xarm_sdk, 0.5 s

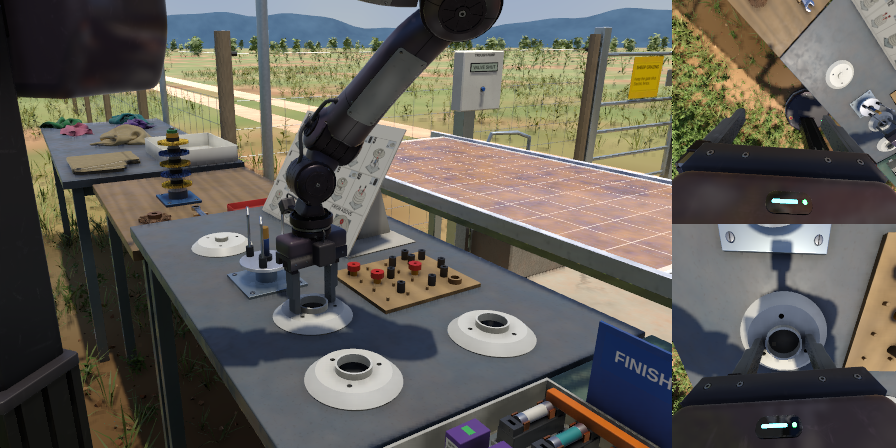R 254 -275 30, 0 0 -100, 83 -56 0, 60. L 461 317 443, 0 0 -100, 0 -100 0, 110. Base. Camera -511 -593 440, 89 32 -32, 34 -94 0
right.set_servo_cartesian([254.1, -274.7, 29.5, 179.9, -0.1, 56.3])
right.set_gripper_position(466)
left.set_servo_cartesian([461.5, 316.6, 443.5, 180.0, 0.1, 0.0])
left.set_gripper_position(850)
base.move(0.0, 0.0, 0.0)

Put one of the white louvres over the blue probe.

right.set_servo_cartesian([253.9, -274.6, 45.3, 180.0, -0.1, 56.3])
right.set_gripper_position(352)
left.set_servo_cartesian([461.2, 316.4, 443.6, 180.0, 0.1, 0.0])
